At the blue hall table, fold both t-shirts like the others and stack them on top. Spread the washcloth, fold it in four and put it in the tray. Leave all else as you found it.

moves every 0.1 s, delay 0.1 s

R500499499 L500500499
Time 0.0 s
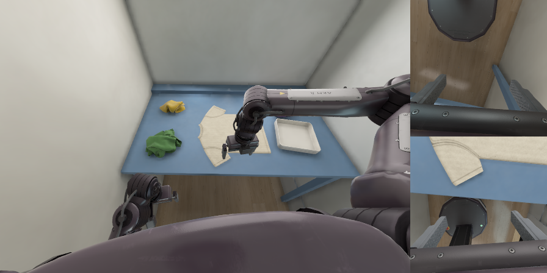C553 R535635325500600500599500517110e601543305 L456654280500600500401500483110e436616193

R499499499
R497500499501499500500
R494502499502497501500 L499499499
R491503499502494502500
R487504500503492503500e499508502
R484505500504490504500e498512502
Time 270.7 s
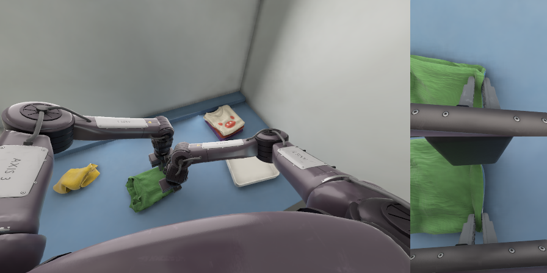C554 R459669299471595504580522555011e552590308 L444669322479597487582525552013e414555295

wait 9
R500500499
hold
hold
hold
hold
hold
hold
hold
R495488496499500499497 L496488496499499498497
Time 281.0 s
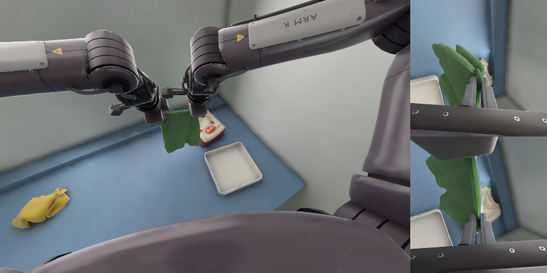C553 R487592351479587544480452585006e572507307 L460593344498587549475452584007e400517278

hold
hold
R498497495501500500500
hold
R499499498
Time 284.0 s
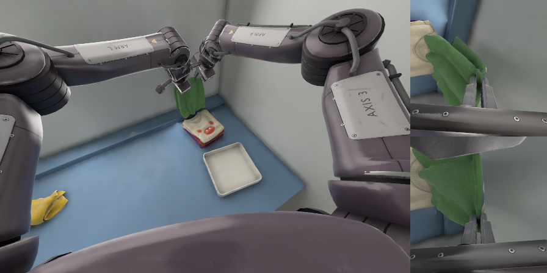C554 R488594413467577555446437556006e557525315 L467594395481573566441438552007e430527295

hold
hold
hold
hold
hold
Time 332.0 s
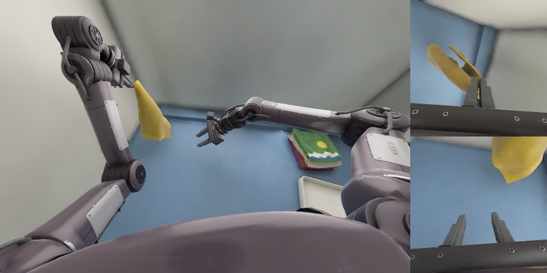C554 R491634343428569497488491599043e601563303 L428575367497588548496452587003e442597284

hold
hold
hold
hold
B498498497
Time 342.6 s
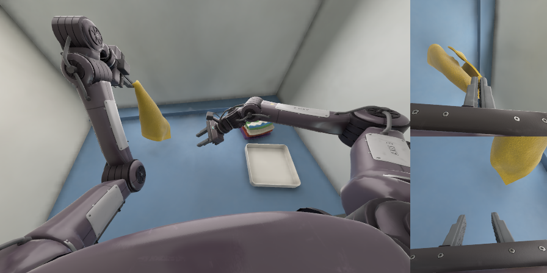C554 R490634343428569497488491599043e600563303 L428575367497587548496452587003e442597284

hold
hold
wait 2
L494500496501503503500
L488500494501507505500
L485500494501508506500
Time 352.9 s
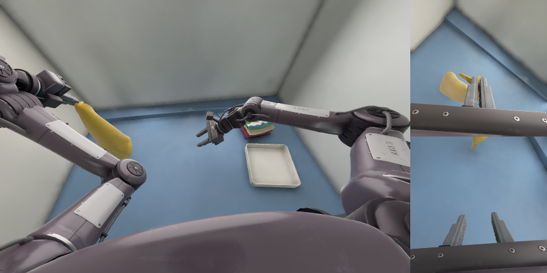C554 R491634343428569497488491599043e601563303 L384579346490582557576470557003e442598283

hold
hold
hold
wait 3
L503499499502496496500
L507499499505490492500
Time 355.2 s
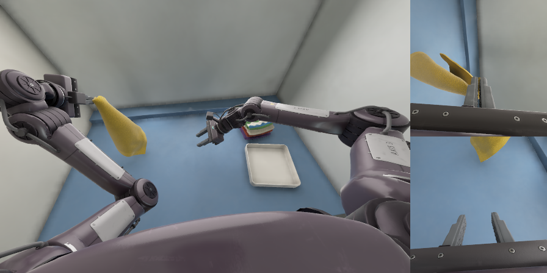C554 R490634343428569497487491599043e600563303 L398578348489568572501427569003e451609272

L508499500505489489500
L507500499506490489500
L508499499506490489500e497508488
L509499500505490489500e491510486
L508499499505490489500e491508487
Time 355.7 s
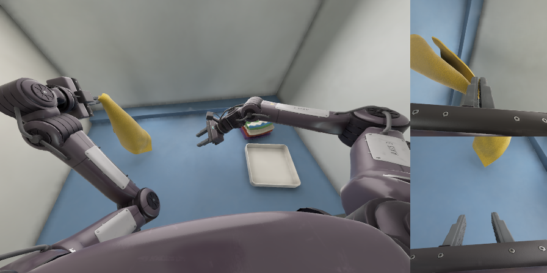C554 R490634343428569497488491599043e600563303 L403578348487563577473423558003e451613266

L508499499505490488500
L508499500505490487500
L509499500504491487500
L509499499504491487500
L508499499504491487500
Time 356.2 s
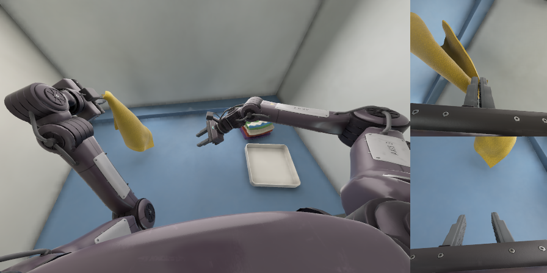C554 R490634343428569497488491599043e600563304 L408578349486559580446428544003e449616260

L508499500504491488500
L509499500504491488500
L509500499504491487500
L508499499504491487500
L508499500504491487500
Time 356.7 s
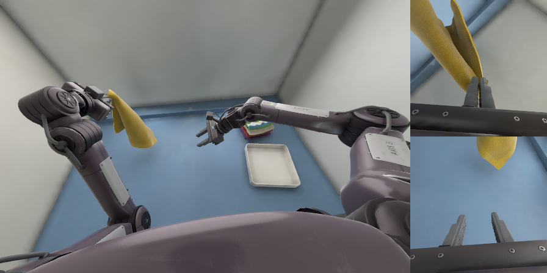C554 R490634343428569497488491599043e600563304 L413578349486556582424441527003e446619255

L508499500504491487500
L509499500504491487500
L509499499503491487500
L508499499502491486500
L508499499502492486500
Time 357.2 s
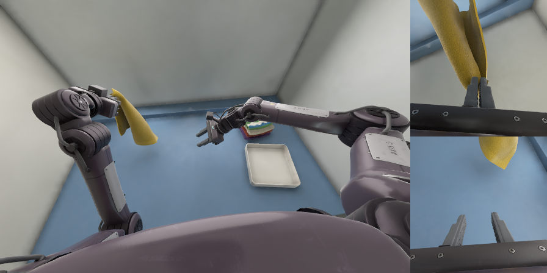C554 R490634343428569497488491599043e600563304 L417578350485554583408461508003e439620252

L508499500502492487500
L509499500502491487500
L509499499502491486500
L509499499503492486500
L509498500503492487500
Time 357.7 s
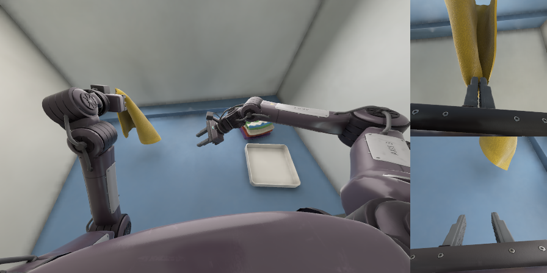C554 R490634343428569497488491599043e600563304 L422578350485555582401486491003e432619251

L509499500502491487500
L508499500502492487500
L504499499502495492500
hold
hold
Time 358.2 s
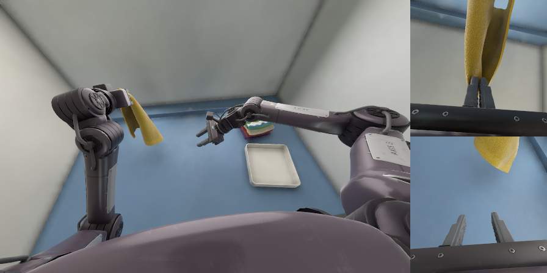C554 R490634343428569497488491599043e600563303 L426578351485554583403509477003e426618252

hold
hold
hold
hold
hold
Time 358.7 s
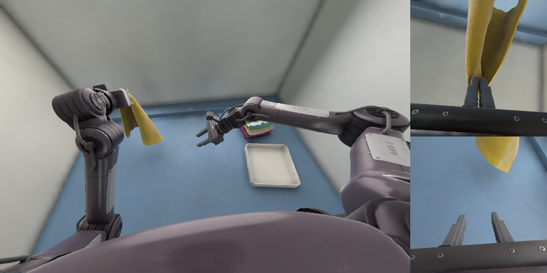C554 R490634343428569497488491599043e600563304 L426578351485554583403509477003e426618252

hold
hold
hold
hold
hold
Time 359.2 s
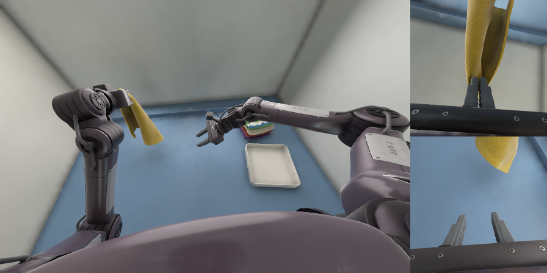C554 R490634343428569497488491599043e600563304 L426578351485554583403508477003e426618251

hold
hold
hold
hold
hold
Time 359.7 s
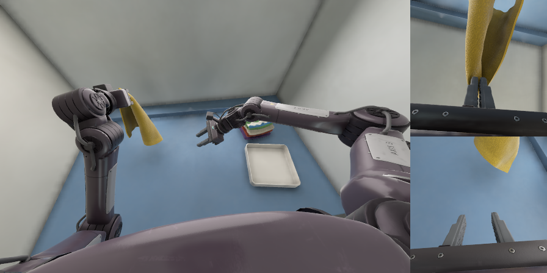C554 R490634343428569497488491599043e600563304 L426578351485554583403508477003e426618251

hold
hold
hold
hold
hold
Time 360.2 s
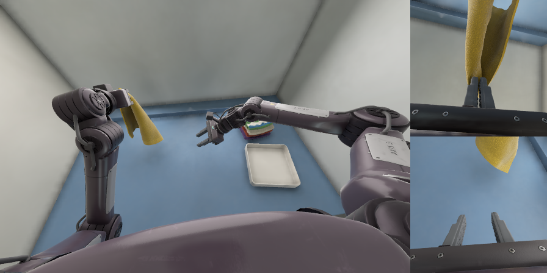C554 R490634343428569497488491599043e600563304 L426578351485554583403508477003e426618251

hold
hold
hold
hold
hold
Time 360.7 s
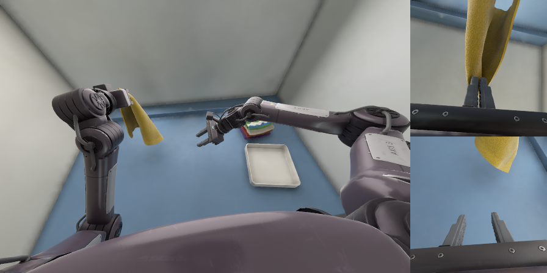C554 R490634343428569497488491599043e600563304 L426578351485554583403508477003e426618251

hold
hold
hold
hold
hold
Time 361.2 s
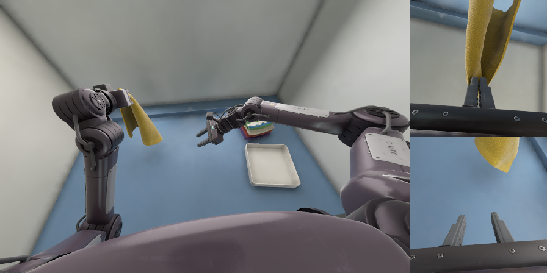C554 R490634343428569497488491599043e600563304 L426578351485554583403508477003e426618251

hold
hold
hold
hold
L500499499500496495500
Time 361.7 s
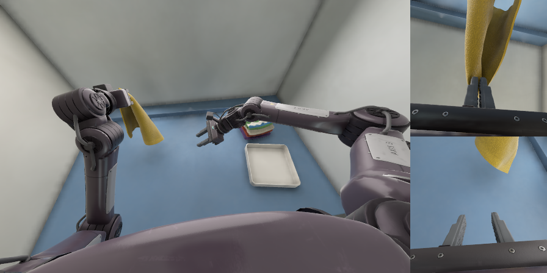C554 R490634343428569497488491599043e600563304 L426578351485554583403508477003e426618251

L501499498500493490500
L500499498500492488500
L500499498500492488500
L500499499500492488500
L501499499500492488500
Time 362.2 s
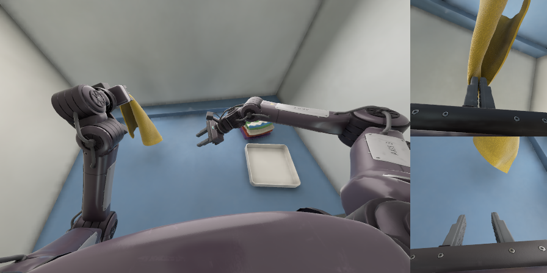C554 R490634343428569497488491599043e600563304 L426578351485556581409524466003e422616253

L501499498500492488500
L501499498501492488500
L501499498501492488500
L500499498500492488500
L500499498499492489500
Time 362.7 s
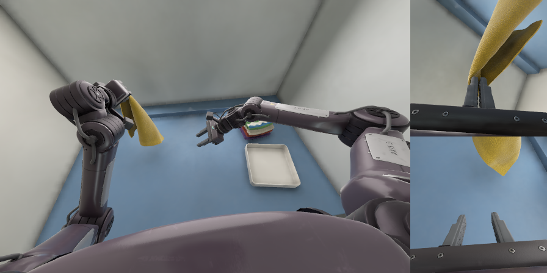C554 R490634343428569497488491599043e600563304 L427578351486559579423544453003e420614256

L501499498499491489500
L501499498499491489500
L500499498499491489500
L501499498498491489500
L501499498498491489500
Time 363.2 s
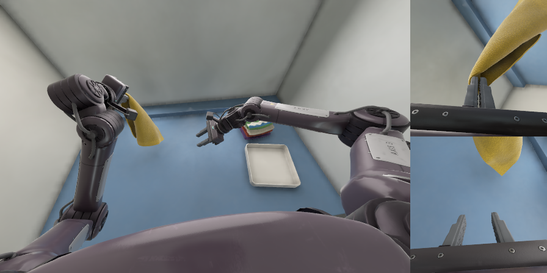C554 R490634343428569497488491599043e600563303 L427578350486564576443557441003e416611259

L501499498498491489500
L501500498498491489500
L501499498498491489500
L501499498498491489500
L501499498498491490500
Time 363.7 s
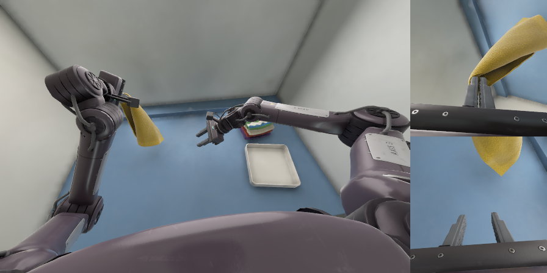C554 R490634343428569497488491599043e600563303 L428578350487569571467564431003e413607263

L500499498498490490500
L501499499499490490500
L502499499499490490500
L501499499498490490500
L501499499498489490500
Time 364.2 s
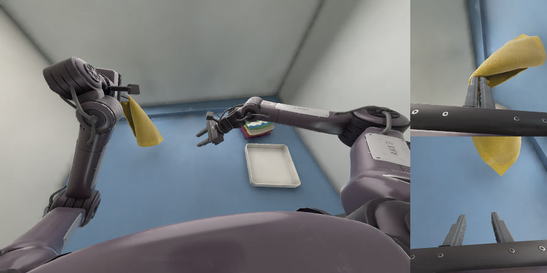C554 R490634343428569497488491599043e601563303 L429578350488574566493566425003e411604266

L502499499498489491500e508501505
L502499499499491492500e519508504
L501499499499495494500
L500499499500498498500
hold
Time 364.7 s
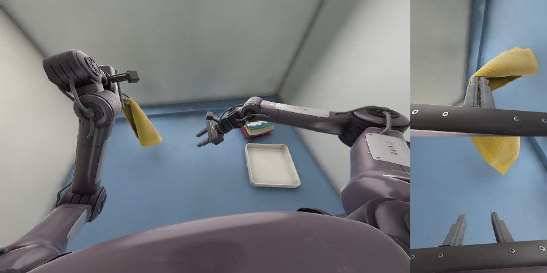C554 R490634343428569497488491599043e600563303 L429577350489578562516563424003e415604268

hold
hold
hold
hold
hold
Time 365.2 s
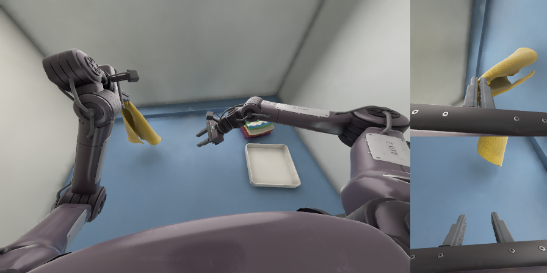C554 R491634343428569497488491599043e601563303 L429577350489578562516563424003e414604268

hold
hold
hold
hold
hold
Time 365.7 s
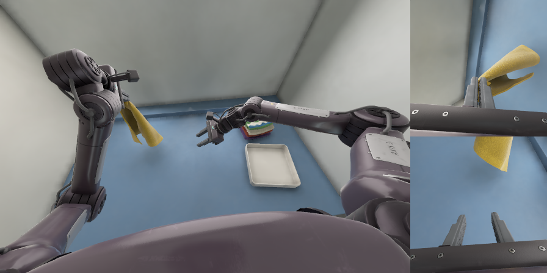C554 R490634343428569497488491599043e600563303 L429577350489578562516563424003e414604268

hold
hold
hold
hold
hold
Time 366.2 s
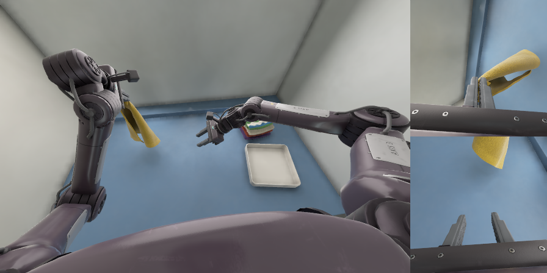C554 R490634343428569497488491599043e600563303 L429577350489578562516563424003e414604268

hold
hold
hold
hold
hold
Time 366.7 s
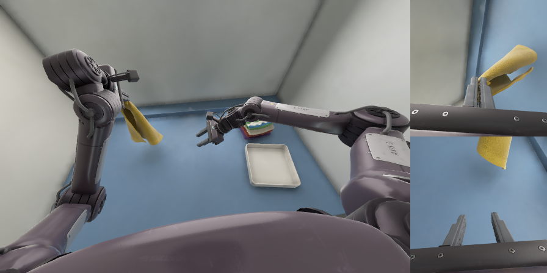C554 R490634343428569497488491599043e600563303 L429577350489578562516563424003e414604268

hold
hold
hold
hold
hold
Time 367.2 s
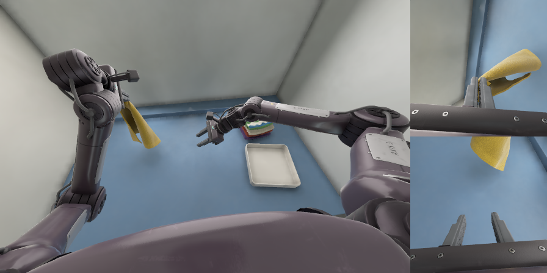C554 R490634343428569497488491599043e600563303 L429577350489578562516563424003e414604268

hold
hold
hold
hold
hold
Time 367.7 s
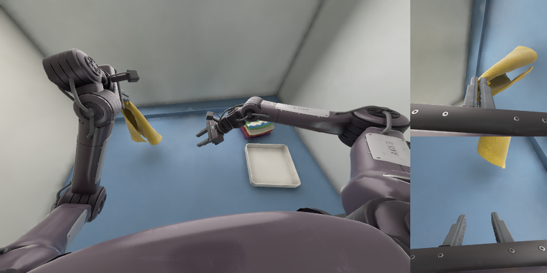C554 R490634343428569497488491599043e600563303 L429577350489578562516563424003e414604268

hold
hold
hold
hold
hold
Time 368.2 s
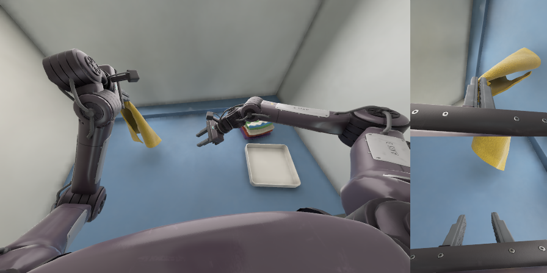C554 R490634343428569497488491599043e600563303 L429577350489578562516563424003e414604268

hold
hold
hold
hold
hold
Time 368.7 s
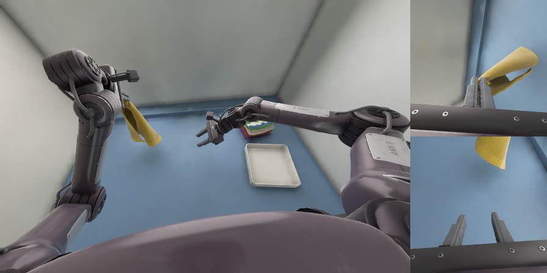C554 R490634343428569497488491599043e600563303 L429577350489578562516563424003e414604268

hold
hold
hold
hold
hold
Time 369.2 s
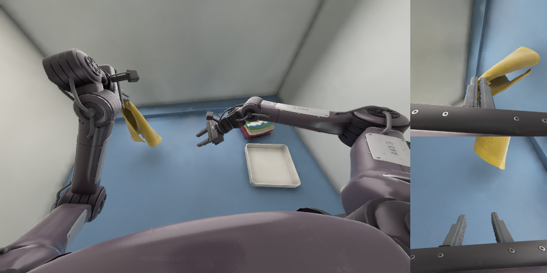C554 R490634343428569497488491599043e600563303 L429577350489578562516563424003e414604268

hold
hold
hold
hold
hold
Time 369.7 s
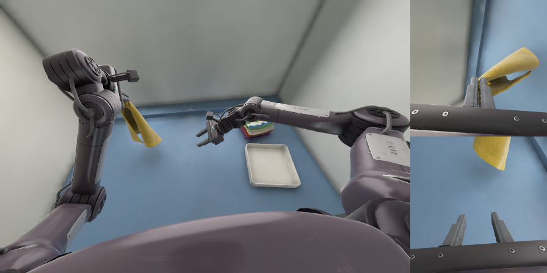C554 R490634343428569497488491599043e600563303 L429577350489578562516563424003e414604268

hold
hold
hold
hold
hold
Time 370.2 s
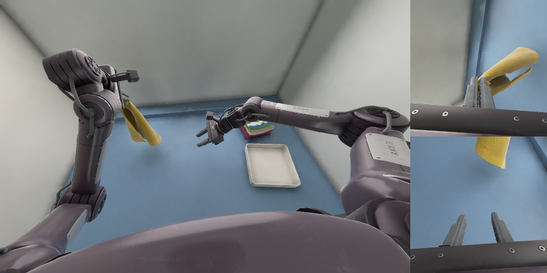C554 R490634343428569497488491599043e600563303 L429577350489578562516563424003e414604268

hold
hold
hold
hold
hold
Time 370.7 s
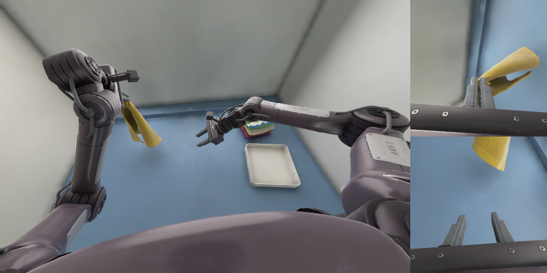C554 R490634343428569497488491599043e600563303 L429577350489578562516563424003e414604268

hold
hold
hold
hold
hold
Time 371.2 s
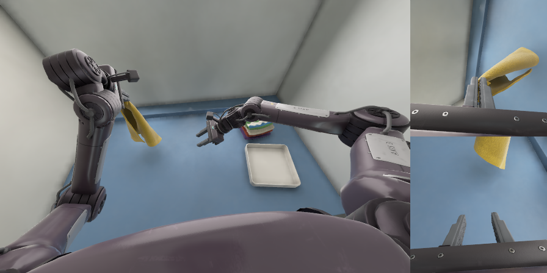C554 R490634343428569497488491599043e600563303 L429577350489578562516563424003e414604268

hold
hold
R492496488500505504495
R485493477500511508500
R482492473499513510500
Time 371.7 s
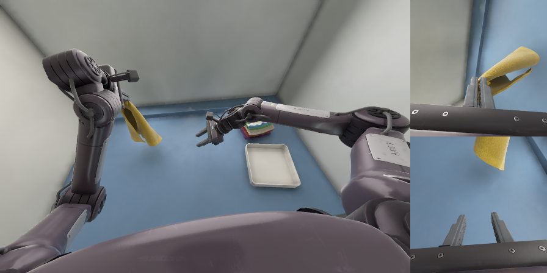C554 R489633342426567499491491599043e602564302 L429577350489578562516563424003e415604268

R481491475499513510500
R479491478500513510500
R477492482500513510496
R476493484499513510500
R475492486500513510500
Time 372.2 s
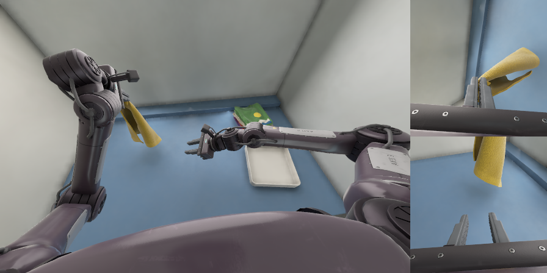C554 R478629330417553518517493598034e606572296 L429577350489578562516563424003e414604268

R472492489501513509500e484522503
R470493491502514508500e477525506 L500499498
R467493492503514507500e470530506
R466494492503514507500e464534504
R465493492504515507500e458536501
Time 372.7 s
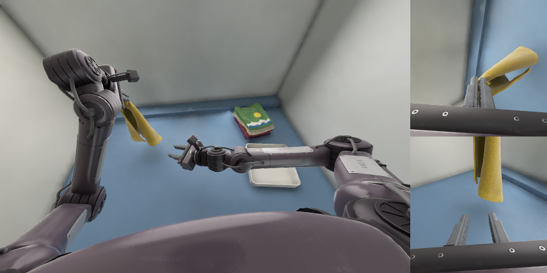C554 R462625324417539540542496591034e596585297 L429577350489578562516563424003e414604268

R466494492504515507500e451536498
R468495493503515507500e448533495
R471496496503514506500e447528493
R474497499503512505500e452521492
R477499504503509504500e460514493
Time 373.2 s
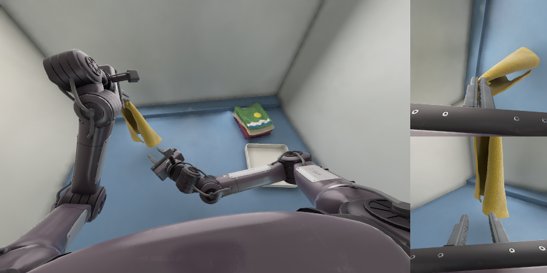C554 R445623321427527563566499575034e571603295 L429578350489578562516563424003e415604268

R478503515502505503500e471505498
R479506523
R488504518
hold
hold
